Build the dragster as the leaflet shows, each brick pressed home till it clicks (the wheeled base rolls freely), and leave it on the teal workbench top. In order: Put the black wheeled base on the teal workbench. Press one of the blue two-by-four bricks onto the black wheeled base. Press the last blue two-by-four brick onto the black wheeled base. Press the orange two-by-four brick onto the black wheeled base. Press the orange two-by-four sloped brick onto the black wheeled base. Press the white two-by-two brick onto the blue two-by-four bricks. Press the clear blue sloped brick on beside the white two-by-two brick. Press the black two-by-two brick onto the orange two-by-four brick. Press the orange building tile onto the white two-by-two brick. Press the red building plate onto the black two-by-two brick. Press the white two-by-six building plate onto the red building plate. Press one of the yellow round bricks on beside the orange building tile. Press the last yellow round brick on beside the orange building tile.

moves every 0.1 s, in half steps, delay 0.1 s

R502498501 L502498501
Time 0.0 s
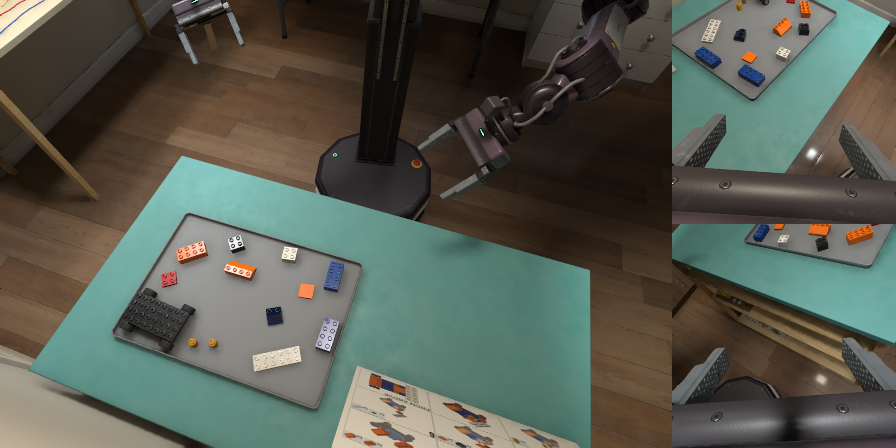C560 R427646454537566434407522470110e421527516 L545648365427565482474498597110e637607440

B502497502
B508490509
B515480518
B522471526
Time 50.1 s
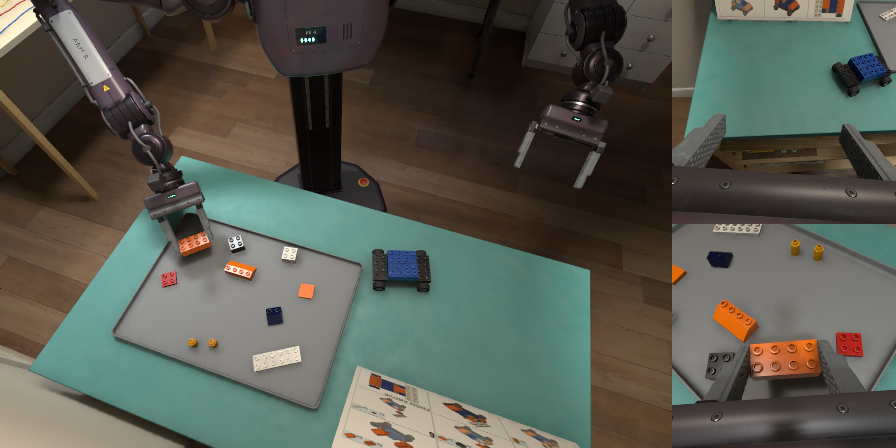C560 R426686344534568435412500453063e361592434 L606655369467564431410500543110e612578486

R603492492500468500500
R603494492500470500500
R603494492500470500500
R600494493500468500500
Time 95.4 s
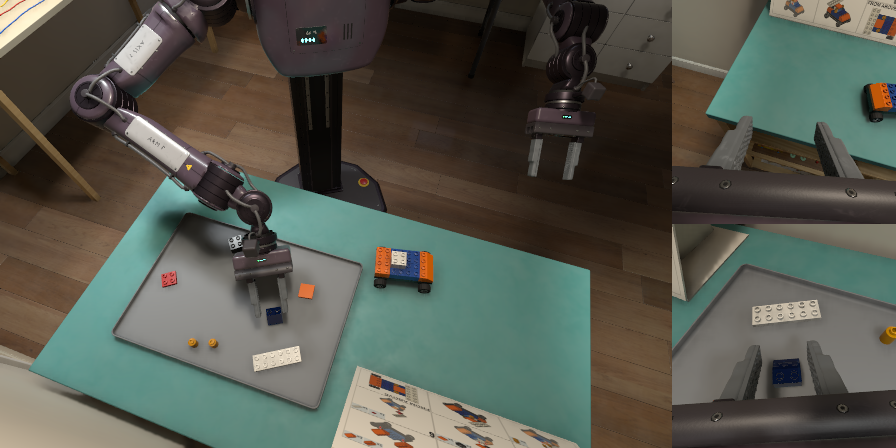C560 R467690308514563424402500482044e385631394 L608655369491564424401499511059e613609497

R499524502
R499536502500502500500
R497538501
R497528501
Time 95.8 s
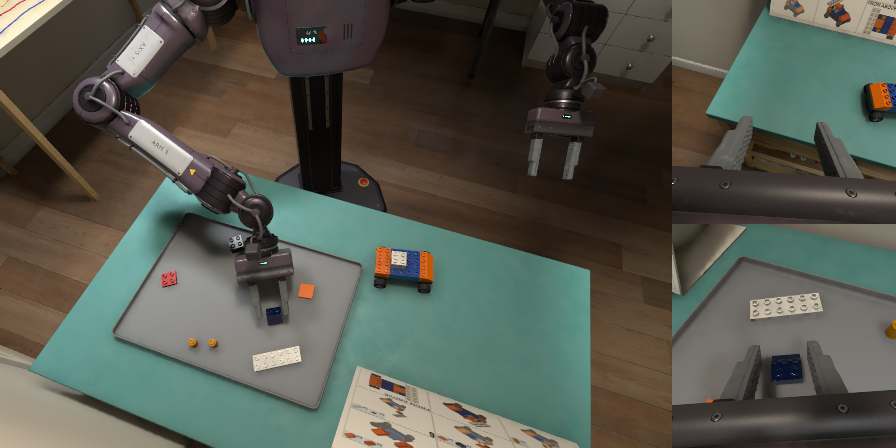C560 R467696308513563424402500482044e386633393 L608655369491564424401499511059e613609497

R499512502
hold
hold
R499498502498500499476
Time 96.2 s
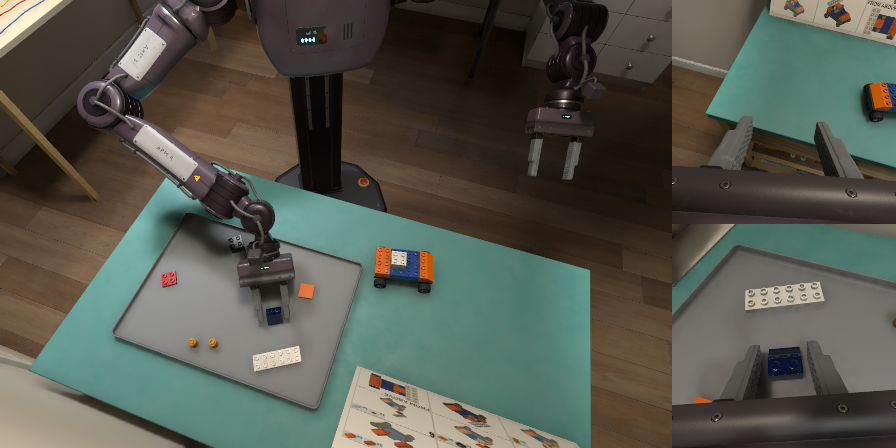C560 R467699308513563424402500482044e386633393 L608655369491564424401499511059e613609497

hold
hold
hold
hold
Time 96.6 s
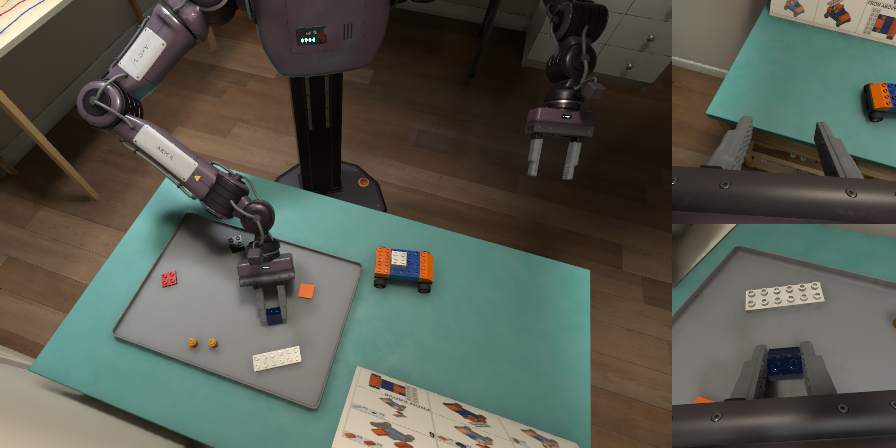C560 R467699308514562423402500482031e386633394 L608655369491564424401499511059e613609497

hold
R497494501
R498484503
R498472503
R499462502
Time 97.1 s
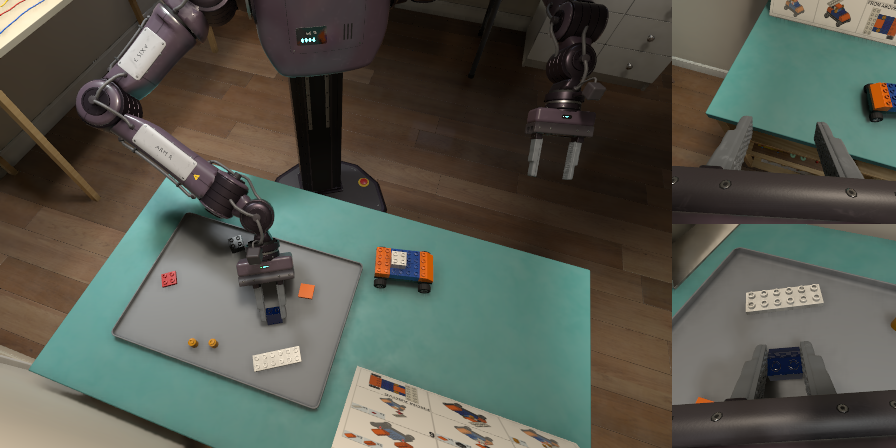C560 R467696308514562423402500482031e385632394 L608655369491564424401499511059e613609497

R507452504502496501500
R522444510502488501500
R542448515500480500500
R561464520500472500500
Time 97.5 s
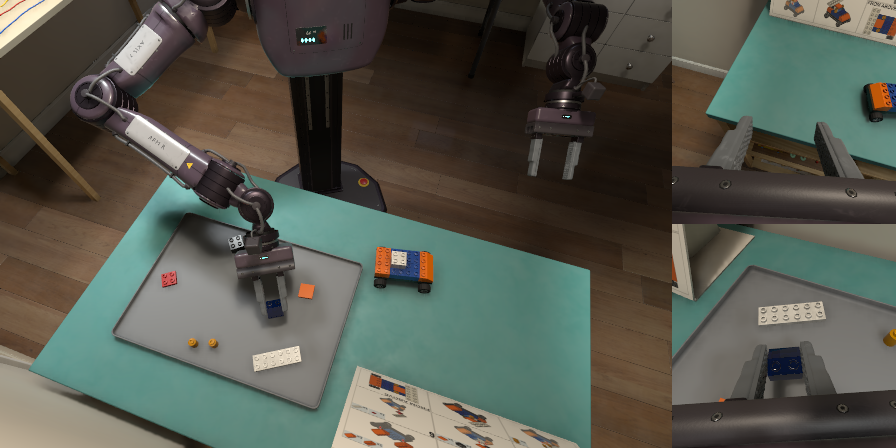C560 R470686309518563424403500476031e385630393 L608655369491564424401499511059e613609497

R570480524501466498500
R572486525501466498500
R574488526500466500500
R573488528498464499500
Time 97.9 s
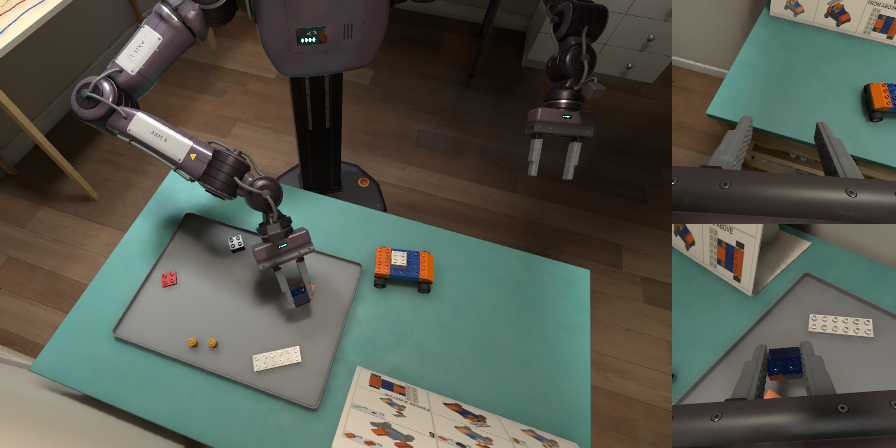C560 R486681314536563432412500453031e388630390 L608655369491564424401499511059e613609497

R571488527498464499500
R571488527500466500500
R573488528501466498500
R570486528501466498500
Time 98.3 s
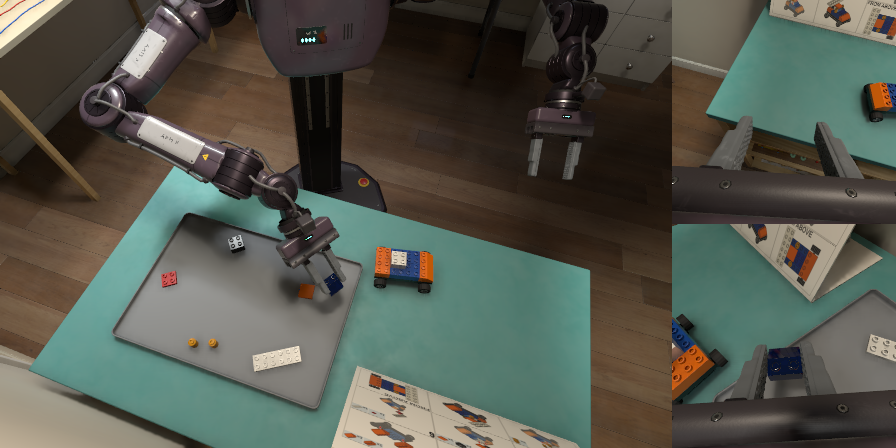C560 R503679320553563443427500431031e394631386 L608655369491564424401499511059e613609497

R567488529500466500500
R570488528500466500500e540492471
R570488528500466500500
R567486529500466500500
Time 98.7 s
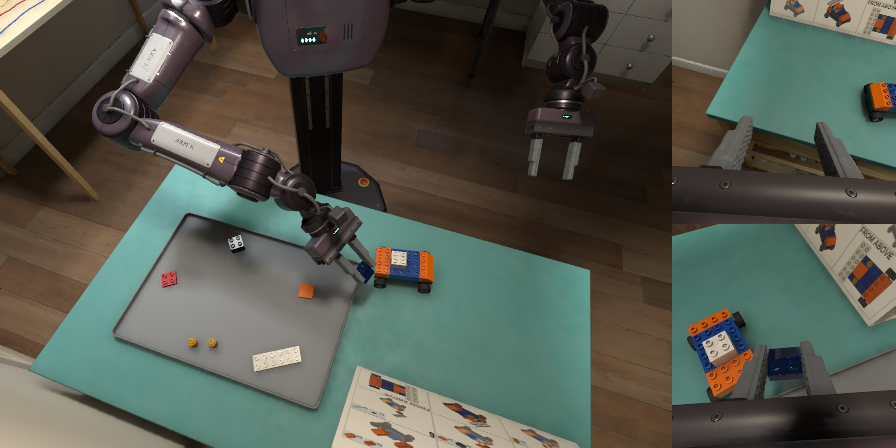C560 R519677326566563460448500415031e403630380 L608655369491564424401499511059e613609497

R567488529500464500500
R569488530500464500500
R566492531500466500500
R560504529500468500500
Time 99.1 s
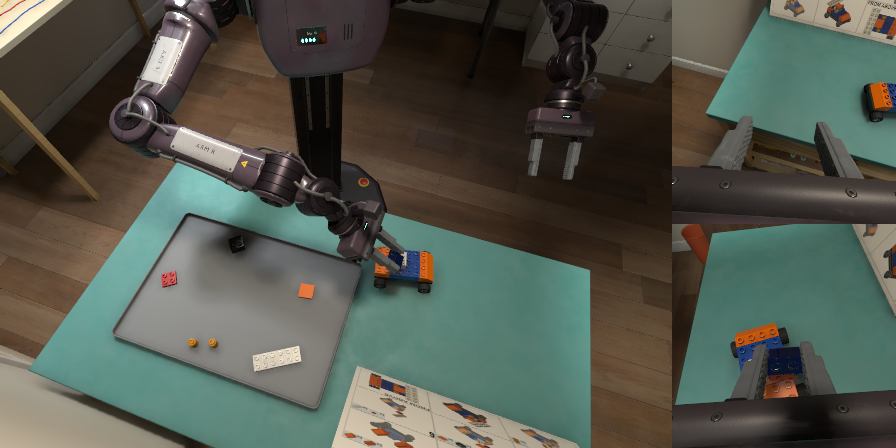C560 R535674333575563479473500404031e414628375 L608655369491564424401499511059e613609497

R547516523501476498500
R526526512501488498500
R508526505498494499500
R500514504
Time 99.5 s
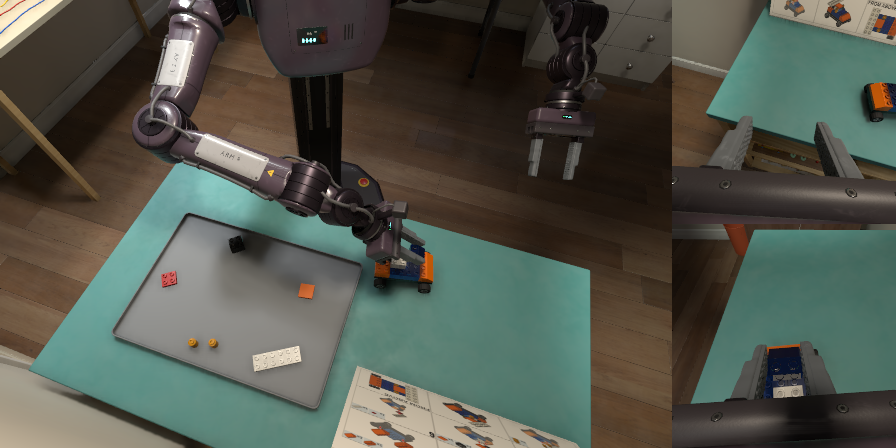C560 R544679336577563491488500401031e421630373 L608655369491564424401499511059e613609497

R498504503
R497500501
hold
hold
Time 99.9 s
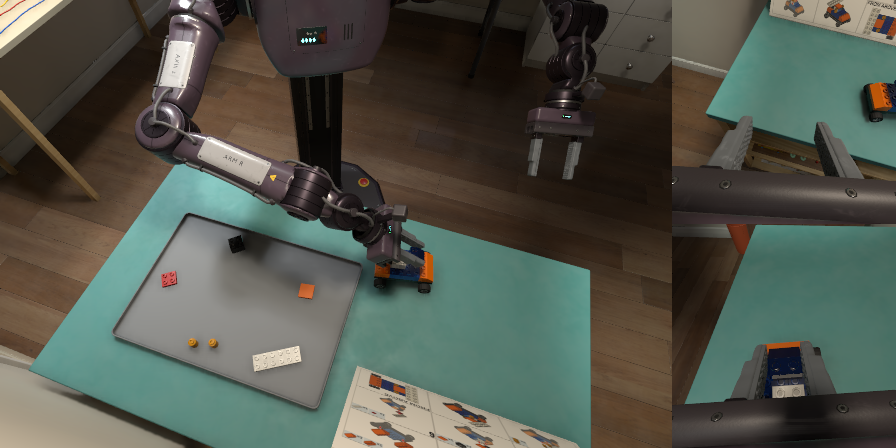C560 R544680336577563491489500401031e421630374 L608655369491564424401499511059e613609497

hold
R496502502
R494508501
R494514501
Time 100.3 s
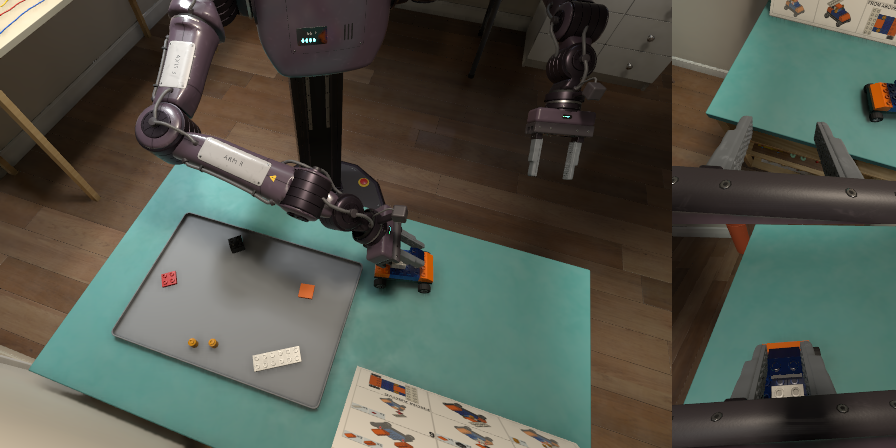C560 R543681336577563491489500401031e421630374 L608655369491564424401499511059e613609497

R497516501
R496516502
R496514502
R494510501
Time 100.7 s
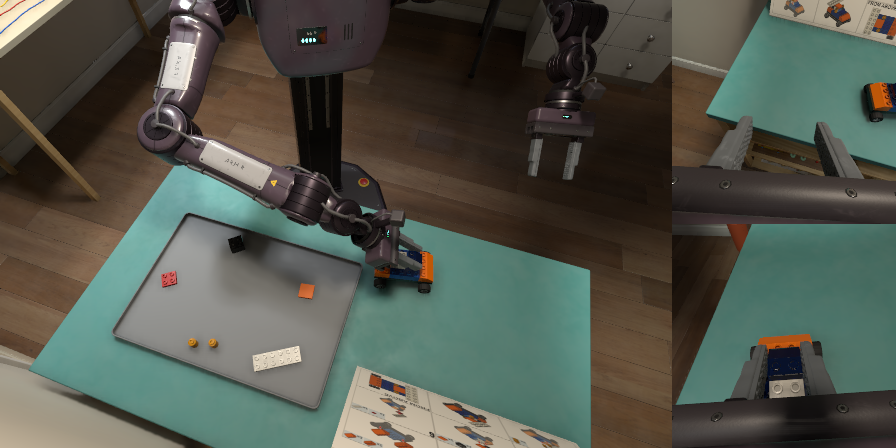C560 R543685336577563491489500401031e421632374 L608655369491564424401499511059e613609497

R496506502
R496506502
R497506501
R496514502501500503500
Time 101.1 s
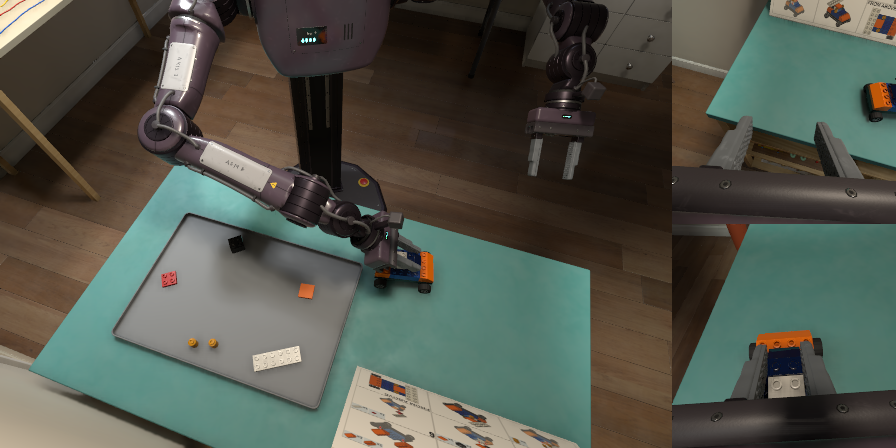C560 R543686336578562491489500401031e421632375 L608655369491564424401499511059e613609497

R495522504
R492528505501500506500
R492528505
R492530505
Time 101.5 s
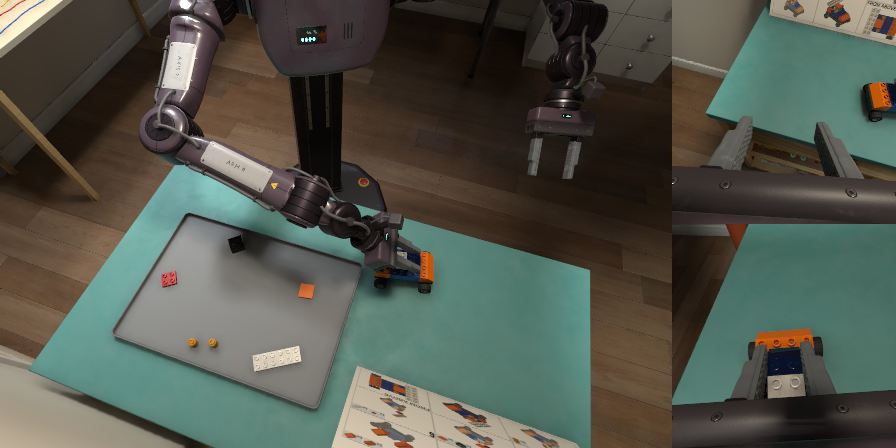C560 R543687336578562491489500401031e422633375 L608655369491564424401499511059e613609497

hold
R492530505
hold
hold
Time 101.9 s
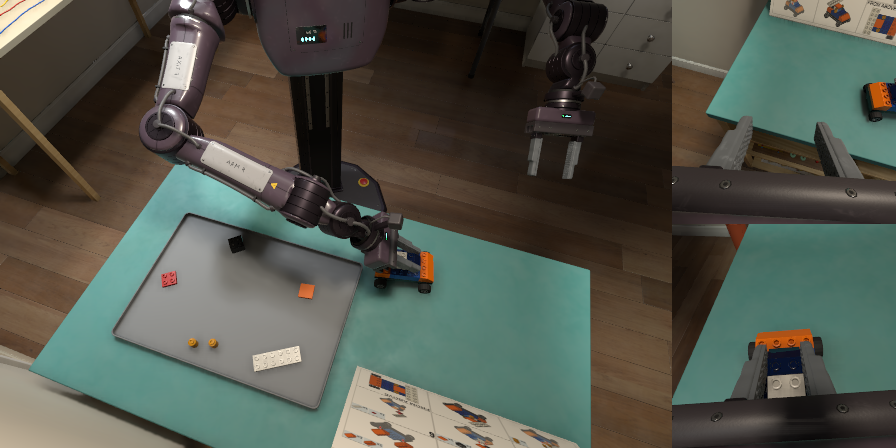C560 R543687336578562491489500401031e422633375 L608655369491564424401499511059e613609497

R493514503502500504500
R496502502502500501510
R499498502502500501509
hold
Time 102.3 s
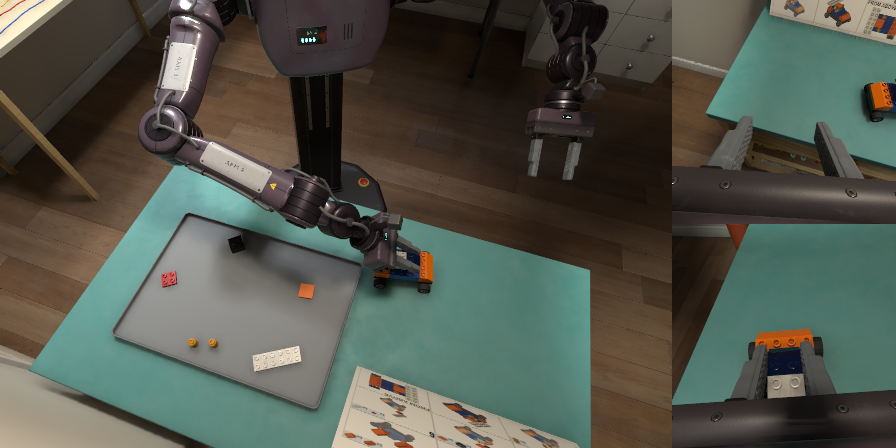C560 R543687336578562491489500401031e421633375 L608655369491564424401499511059e613609497

hold
R498494503
R499490502
R497484501
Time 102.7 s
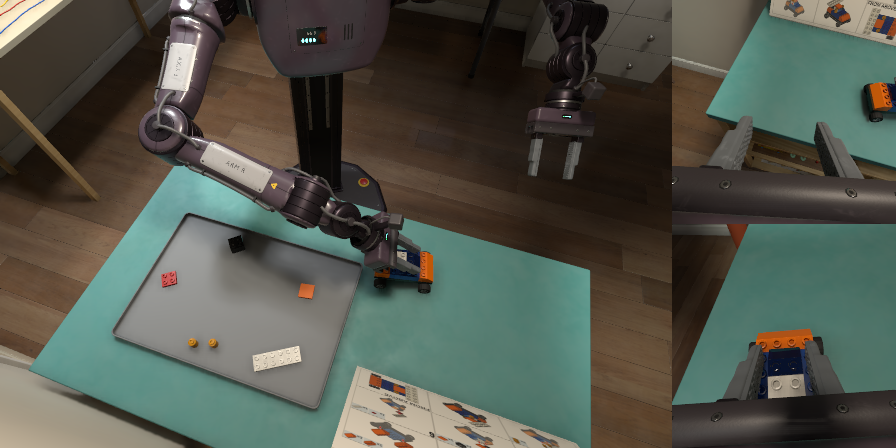C560 R543686336577563491489500401040e421632374 L608655369491564424401499511059e613609497

R499476502
R492470502500502500500
R468470505500510500500
R439474510499518502504
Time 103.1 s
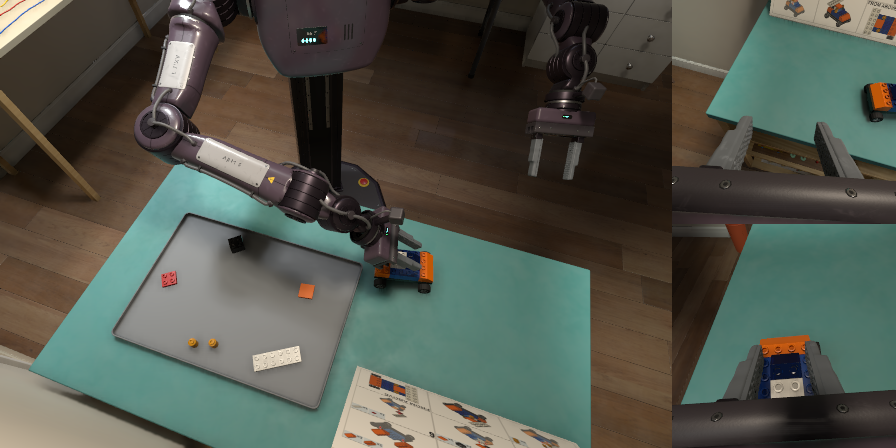C560 R540681337577563489485500401040e417630375 L608655369491564424401499511059e613609497

R413486513499526502500
R399498516500530500500
R396504516502530501500
R396506516501530503500
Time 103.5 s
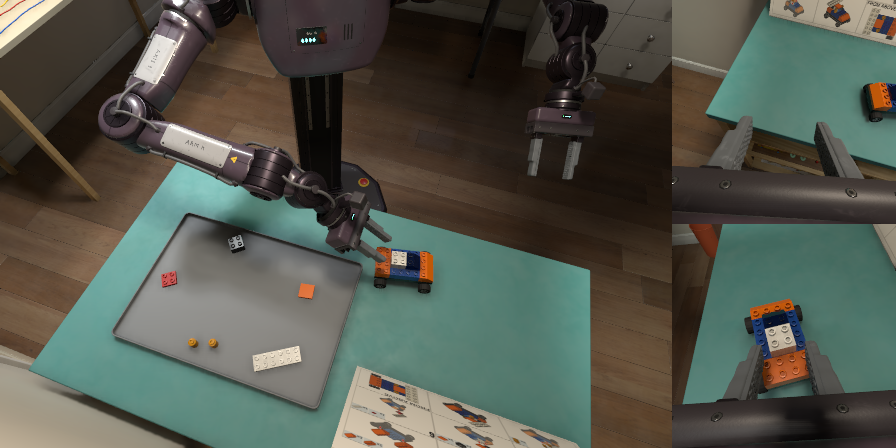C560 R519679339572564473464500407044e398630383 L607655369491564424401499511059e613609497

R396508516501532503500
R395508515502532501500
R395506515502532501500
R395506515502532501500
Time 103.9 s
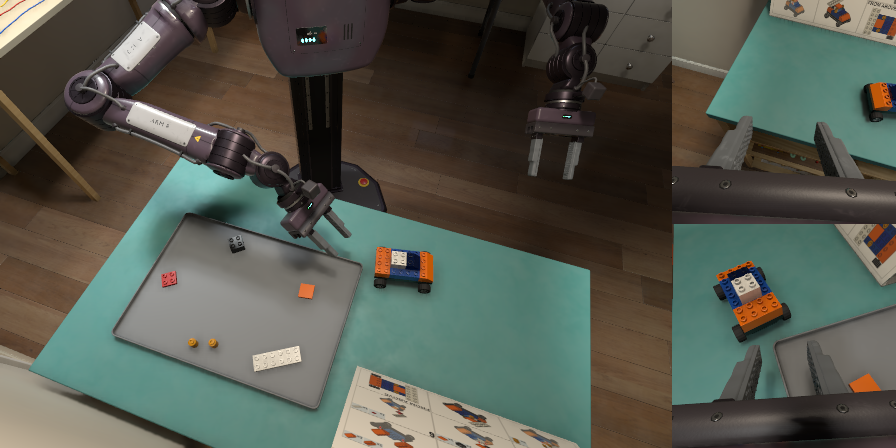C560 R499681342563565458445500417044e384628392 L608655369491564424401499511059e613609497

R395506515502530501500
R395506515501530503500
R394506517501532503500
R394508520502532501500
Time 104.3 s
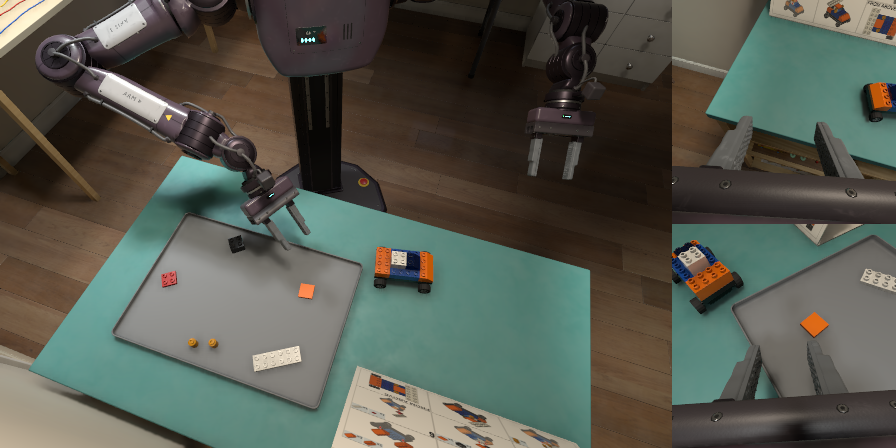C560 R476682345551566445427500432044e370620407 L608655369491564424401499511059e613609497

R395508518502532501500
R396508516502530501500
R398514518502528501500
R408522517502526501500
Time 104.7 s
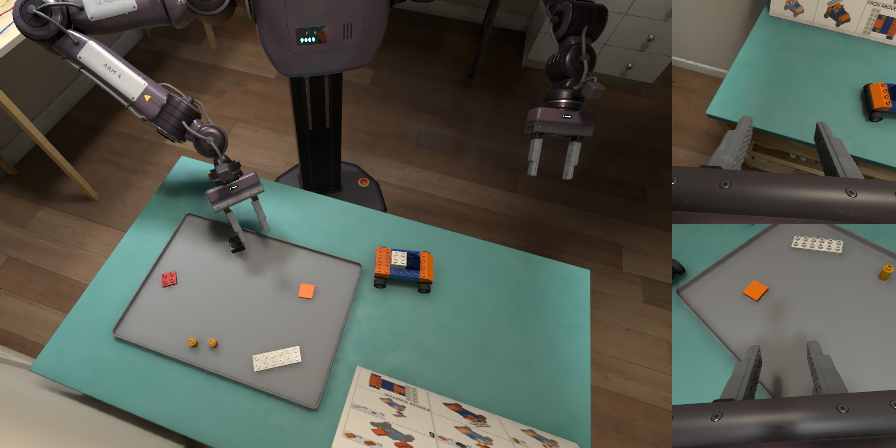C560 R450684350534568435411500454044e362604425 L607655369491564424401499511059e613609497

R437528512502520501500
R468530505500510500500
R487520501
hold
